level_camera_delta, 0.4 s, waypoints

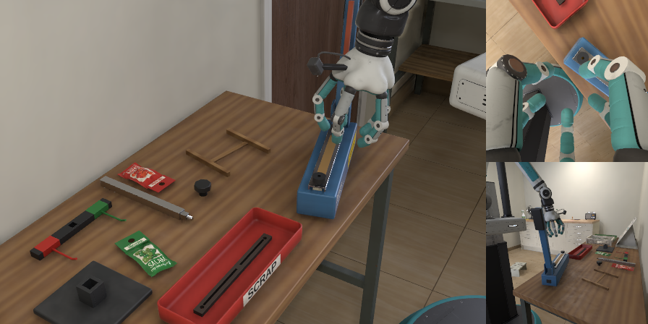R 171 528 914, -21 98 -4, 54 15 83, 60, tips 0 -38 147, 36 -12 146, 22 31 147, -22 31 146, -36 -12 147. Base. Camera 731, -1 54 84, 100 3 0

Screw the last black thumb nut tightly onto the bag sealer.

R519479488504472512501t500500500i501499500m500500500r501500500l500500500 B500500500
